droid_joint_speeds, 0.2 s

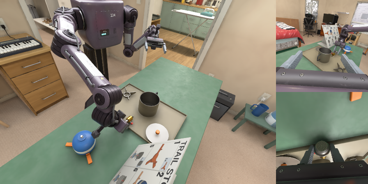R joints 89 24 -120 34 -69 55 11, 616 -249 28, -11 49 -86, -99 -10 7, 44. L joints -7 2 36 144 -84 -11 -125, 430 155 247, 75 -65 -14, -65 -76 6, 110. Torso joints 671. Base. Camera 897 -468 575, -50 54 -67, 67 73 9

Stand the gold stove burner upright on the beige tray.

[0.01, 0.00, 0.00, 0.01, -0.02, -0.02, 0.01, 0.69, 0.00, 0.00, 0.00, 0.00, 0.00, 0.00, 0.00, 0.00, 0.000, 0.000, 0.000, 0.00]
